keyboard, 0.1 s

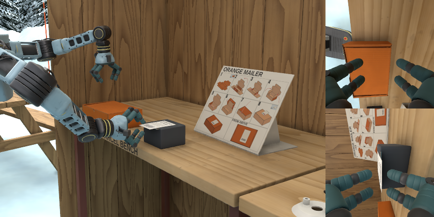R -69 350 1370, 83 10 55, -8 100 -6, 23, tips 19 -20 109, 19 20 109, -19 20 109, -19 -20 109. L -262 249 1832, 6 100 4, 81 -7 58, 57, tips 19 36 119, 19 -37 119, -19 -37 119, -19 37 119. Base. Camera 1289, 0 20 98, 100 0 0

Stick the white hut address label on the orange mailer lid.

R> d5 w4 x1
